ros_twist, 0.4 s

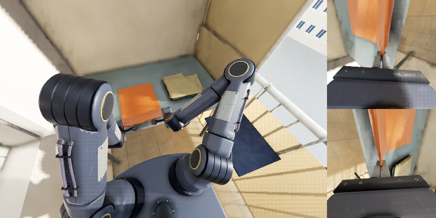R 417 -151 892, 66 0 -75, 75 0 66, 4. L 415 120 892, 66 0 -75, -75 0 -66, 4. Base. Camera 41 -23 1541, 54 -17 -83, -31 -95 0

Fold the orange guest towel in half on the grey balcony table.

right_twist: {linear: {x: -0.002, y: 0.001, z: 0.137}, angular: {x: 0.00, y: 0.08, z: 0.00}}
right_gripper: {position: 0.000}
left_twist: {linear: {x: 0.000, y: 0.001, z: 0.136}, angular: {x: 0.01, y: 0.07, z: -0.01}}
left_gripper: {position: 0.001}
cmd_vel: {linear: {x: 0.000, y: 0.000}, angular: {z: 0.000}}
